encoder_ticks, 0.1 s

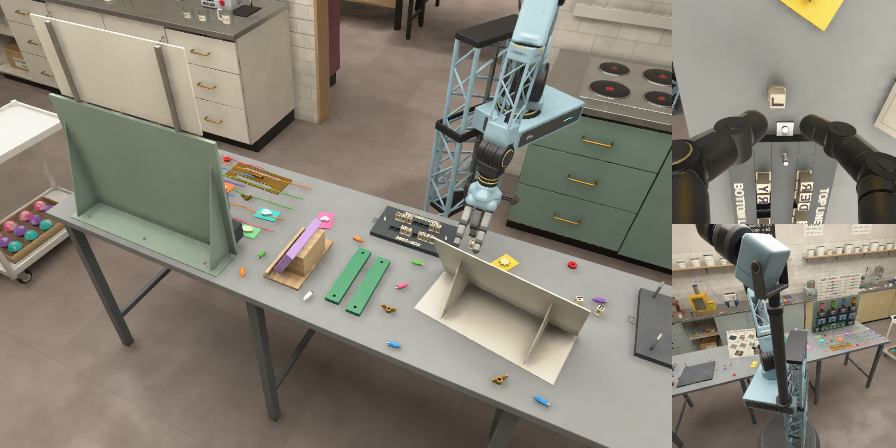R joints 56 31 -4 138 21 6 -19, 284 -385 94, 4 -8 -100, 47 -88 9, 26, tips 0 -26 176, 30 122 159, 0 23 178, -30 125 157. Torso joints 633. Base. Camera 1032 -1433 1192, -62 42 -66, 56 83 -1
2687,2406,2002,3622,2288,2112,1836,26,0,-26,176,30,122,159,0,23,178,-30,125,157,633,0,0,2048

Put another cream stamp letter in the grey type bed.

2718,2445,2033,3617,2281,2076,1820,26,0,-26,176,30,126,156,0,23,178,-30,125,157,633,0,0,2048
